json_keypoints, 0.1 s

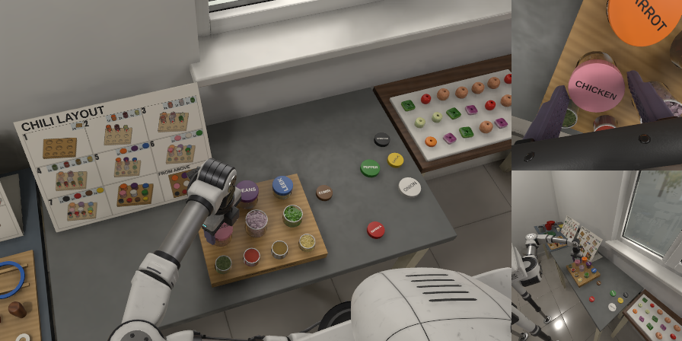R 633 116 81, 0 0 -100, 61 -79 0, 67. Base. Camera 109 241 1165, 50 -20 -84, -33 -94 3
{"arm": {"points": [632.7, 115.6, 201.0, 606.6, 150.0, 80.9, 659.1, 81.2, 81.0]}, "base": [0.0, 0.0, 0.000]}

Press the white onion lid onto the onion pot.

{"arm": {"points": [632.8, 115.7, 205.1, 606.7, 150.1, 85.1, 659.2, 81.3, 85.2]}, "base": [-0.1, 0.2, 0.000]}
